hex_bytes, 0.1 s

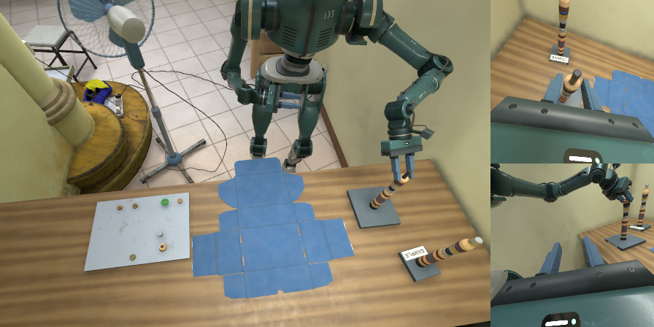R 217 724 758, 99 0 -16, -16 -1 -99, 42. L 521 717 421, 17 64 -75, -97 0 -23, 36. Base. Camera 967, 1 84 54, 100 -1 0

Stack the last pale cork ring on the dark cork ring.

8008008008008008009DA800800800800800800A4C800800800
